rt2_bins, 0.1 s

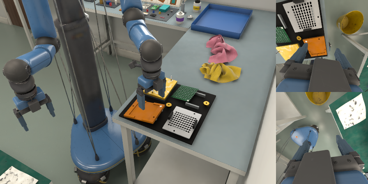R 328 -408 160, 0 0 -100, 0 -100 0, 94. L 531 -27 159, 0 0 -100, 0 -100 0, 94. Base. Camera 1073 -511 822, -60 46 -65, 64 77 -5

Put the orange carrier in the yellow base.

0 128 128 127 128 128 128 0 128 128 127 128 128 128 0 128 128 128
